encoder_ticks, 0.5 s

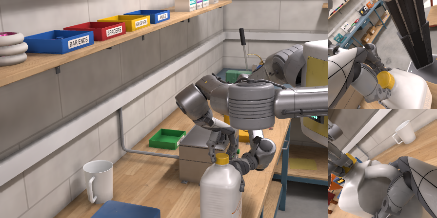R joints -20 67 -60 124 -80 -55 -154, 321 -251 158, 66 69 -30, 68 -72 -14, 104, tips 8 -15 130, 25 119 132, 7 115 134, -11 118 129. L joints 94 0 -79 90 124 -70 -74, 325 -245 270, 0 0 -100, 99 13 0, 40, tips 14 -21 134, 25 -77 135, 7 -78 135, -11 -44 69. Torso joints 916. Camera 1002 866 853, -38 -87 -31, -91 41 -3
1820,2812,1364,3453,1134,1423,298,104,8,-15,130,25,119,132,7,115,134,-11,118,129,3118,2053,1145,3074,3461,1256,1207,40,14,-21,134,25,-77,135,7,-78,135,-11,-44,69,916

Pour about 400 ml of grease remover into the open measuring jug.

1820,2814,1364,3453,1135,1424,303,100,1,9,132,24,87,139,7,103,135,-11,103,133,3153,2131,1076,3206,3395,1505,1504,25,17,-58,123,23,-59,130,6,-61,129,-11,-45,63,915
